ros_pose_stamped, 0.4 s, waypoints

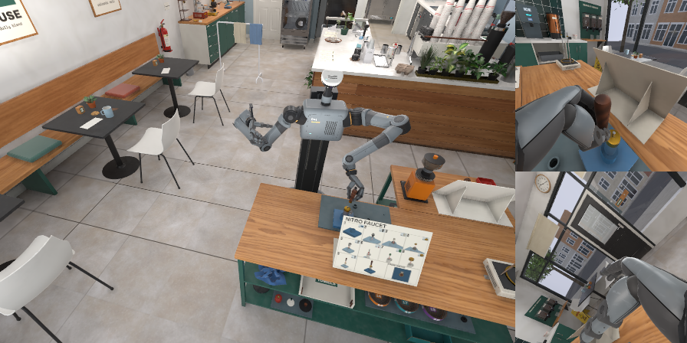R 418 -365 515, 42 91 1, 90 -42 -10, 96, tips 17 -13 122, 29 106 123, 6 107 125, -18 107 121. L 567 166 193, 57 -30 -77, -47 -88 -1, 13, tips 17 -31 123, 25 -60 125, 6 -61 124, -14 -42 57. Base. Camera 1649 -282 1315, -74 -8 -67, -11 99 0
right_pose: {position: {x: 0.4181, y: -0.3648, z: 0.5149}, orientation: {x: -0.610, y: -0.350, z: -0.579, w: 0.412}}
right_gripper: {position: 0.0960}
right_thumb: {thumb_x: 0.0168, thumb_y: -0.0127, thumb_z: 0.1219}
right_index: {index_x: 0.0291, index_y: 0.1060, index_z: 0.1235}
right_middle: {middle_x: 0.0056, middle_y: 0.1070, middle_z: 0.1246}
right_ring: {ring_x: -0.0180, ring_y: 0.1068, ring_z: 0.1211}
left_pose: {position: {x: 0.5673, y: 0.1658, z: 0.1929}, orientation: {x: 0.911, y: -0.230, z: 0.333, w: 0.081}}
left_gripper: {position: 0.0127}
left_thumb: {thumb_x: 0.0167, thumb_y: -0.0311, thumb_z: 0.1227}
left_index: {index_x: 0.0247, index_y: -0.0601, index_z: 0.1246}
left_middle: {middle_x: 0.0056, middle_y: -0.0605, middle_z: 0.1241}
left_ring: {ring_x: -0.0135, ring_y: -0.0423, ring_z: 0.0567}
base: {forward: 0.0000, left: 0.0000, turn_left: 0.000}

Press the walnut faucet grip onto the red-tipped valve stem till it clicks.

right_pose: {position: {x: 0.4178, y: -0.3650, z: 0.5150}, orientation: {x: -0.610, y: -0.350, z: -0.579, w: 0.412}}
left_pose: {position: {x: 0.5698, y: 0.1644, z: 0.1927}, orientation: {x: 0.913, y: -0.229, z: 0.328, w: 0.080}}
left_gripper: {position: 0.0000}
left_thumb: {thumb_x: 0.0200, thumb_y: -0.0540, thumb_z: 0.1142}
left_index: {index_x: 0.0237, index_y: -0.0474, index_z: 0.1203}
left_middle: {middle_x: 0.0056, middle_y: -0.0496, middle_z: 0.1192}
left_ring: {ring_x: -0.0133, ring_y: -0.0415, ring_z: 0.0571}
